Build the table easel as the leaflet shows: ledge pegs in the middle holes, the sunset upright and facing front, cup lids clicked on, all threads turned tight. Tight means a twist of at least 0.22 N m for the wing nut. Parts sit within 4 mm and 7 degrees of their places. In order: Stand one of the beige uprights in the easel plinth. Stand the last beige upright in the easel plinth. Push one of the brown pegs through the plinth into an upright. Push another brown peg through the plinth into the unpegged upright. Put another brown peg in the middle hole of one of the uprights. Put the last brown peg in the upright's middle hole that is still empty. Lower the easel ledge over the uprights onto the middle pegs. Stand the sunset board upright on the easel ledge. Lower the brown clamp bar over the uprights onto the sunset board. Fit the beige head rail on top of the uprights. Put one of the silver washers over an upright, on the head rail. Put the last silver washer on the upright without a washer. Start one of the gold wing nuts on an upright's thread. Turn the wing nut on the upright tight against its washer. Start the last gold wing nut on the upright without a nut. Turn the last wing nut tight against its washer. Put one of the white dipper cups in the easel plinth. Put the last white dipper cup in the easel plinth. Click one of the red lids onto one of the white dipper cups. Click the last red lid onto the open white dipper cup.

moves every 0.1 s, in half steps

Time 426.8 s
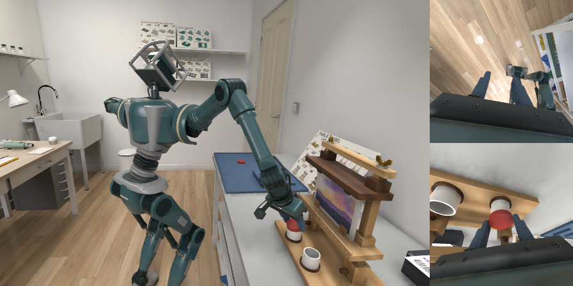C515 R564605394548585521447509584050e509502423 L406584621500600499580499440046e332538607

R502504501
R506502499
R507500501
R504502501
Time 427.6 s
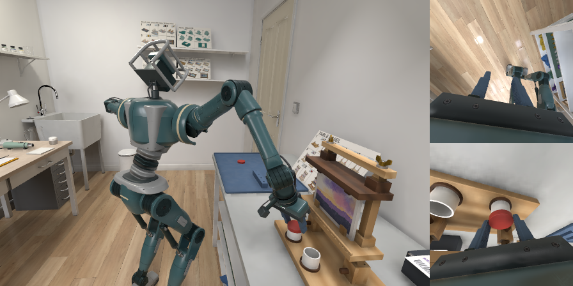C515 R565606394539590521446504584050e515502426 L406584622500600499580500440046e332538607

R498504499499500517500
R498502499501500511500
R500502500501500506500
hold
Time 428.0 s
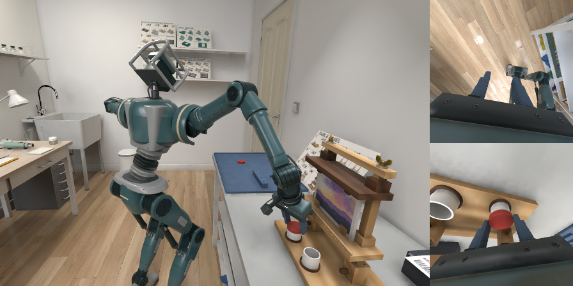C515 R565607394532592521446500584050e519504429 L406584622500600499580500440046e332538607

R500500500
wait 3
R500502500
R500504500
R500506500
hold
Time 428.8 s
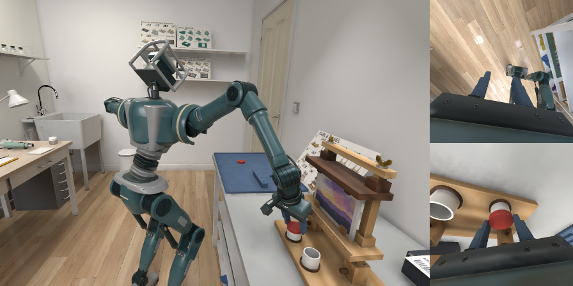C515 R565607394533592521446500584050e520504429 L406584622500600499580499440046e332538607

hold
R500508500
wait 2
R500510500
R500514500
R500518500
R500522500
R502522501499500502500
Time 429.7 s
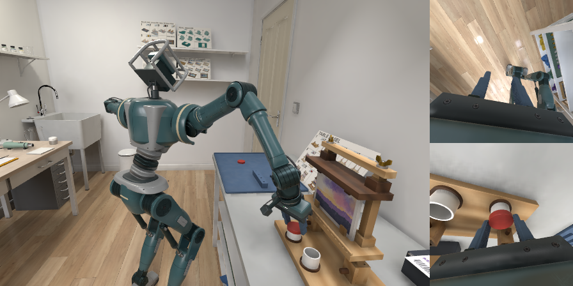C515 R565607394533592521446501584050e519504428 L405584622500600499580499440046e332538607

hold
R500512500
R499506502
R499504502
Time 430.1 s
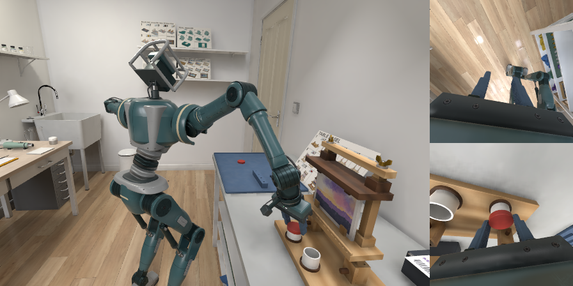C515 R565607394533592521446501584050e519504428 L406584622500600499580499440046e332538607

hold
hold
R500502500500500500516
R500500500
R498496499
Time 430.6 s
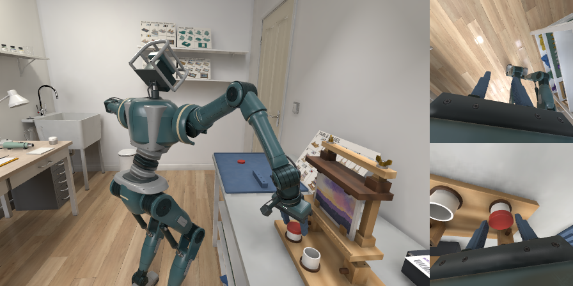C515 R565607394533592520446501584062e519504429 L406584622500600499580500440046e332538607

R496488499
R491478495
R488468493
R486462492
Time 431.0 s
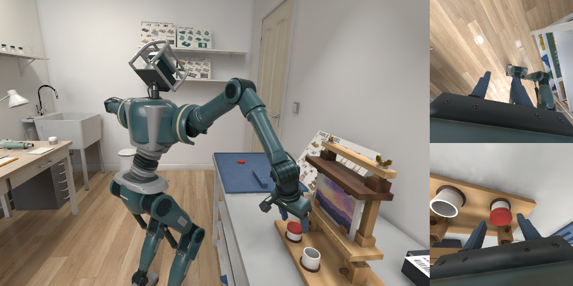C515 R563603393533592520446501584066e518501429 L406584622500600499580500440046e332538607

R486462492
R489474494
R494488498
R498496499
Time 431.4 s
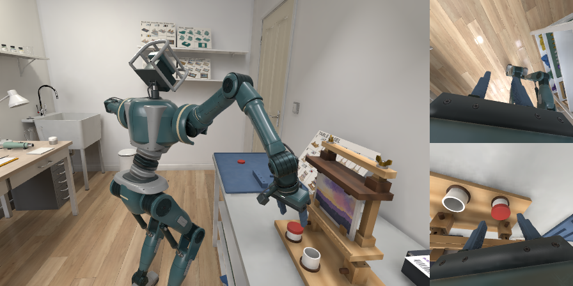C515 R561597392533592520446501584066e516497431 L406584622500600499580500440046e332538607

hold
hold
hold
R501502508500502500507
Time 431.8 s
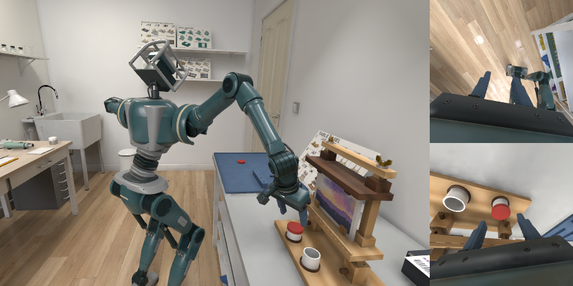C515 R561597392533592520446501584066e516497431 L406584622500600499580500440046e332538607

R500502523500504500500
R498502547500508500500
R497504572500512500500
R498506590500514500500
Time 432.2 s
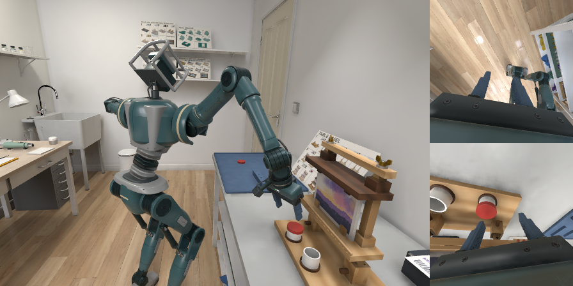C515 R561598404535592518452501588073e515492435 L406584622500600499580500440046e332538607

R498506600500516500500
R497506607500516500500
R496506609502514501500
R494506605502512501500
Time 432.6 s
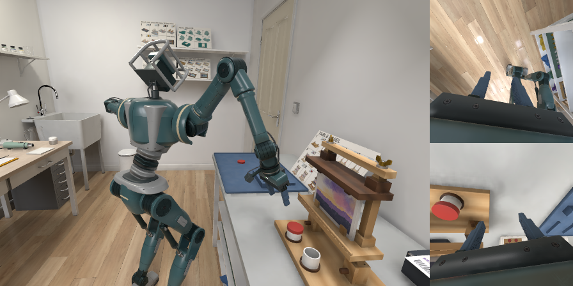C515 R560599427536592513463501593073e511484442 L406584622500600499580500440046e332538607

R494506605500510500500
R493506606500508500500
R491506608502508501500
R491508608502508501500
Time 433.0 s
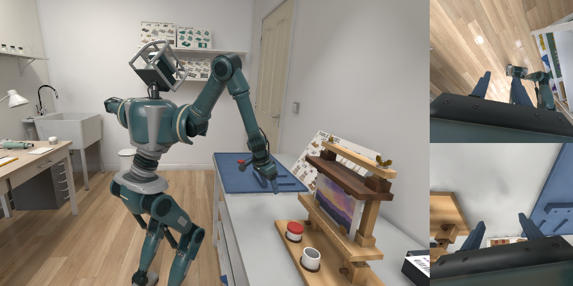C515 R558600450537592511469501595073e507481443 L406584622500600499580500440046e332538607

R491508608502508501500
R491508605502508501500
R491506605500508500500
R493506606500508500500
